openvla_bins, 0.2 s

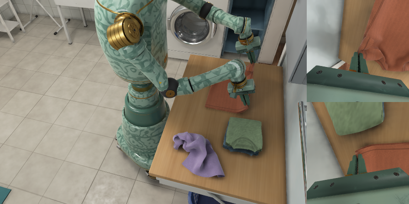R 439 1 1216, 45 68 57, -85 13 51, 4. L 509 -213 1320, 45 69 56, -84 13 52, 3. Base. Camera 1790, -6 -68 -73

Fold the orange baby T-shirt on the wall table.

132 131 129 128 128 128 15 131 131 130 127 129 127 1 128 128 128
